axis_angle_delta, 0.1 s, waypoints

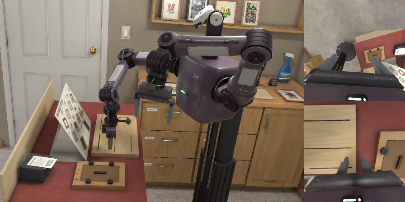R 384 -282 72, 1 0 -100, 34 94 0, 36. L 423 181 470, 0 0 -100, 70 -71 0, 110. Base. Camera 985 1108 1020, -47 -78 -41, -88 47 9

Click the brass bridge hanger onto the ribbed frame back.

right position: -3.9 -11.8 0.4; rotation: 0.00 0.01 1.00 23.1
left position: 0.0 0.0 0.0
base: 0.0 0.0 0.0
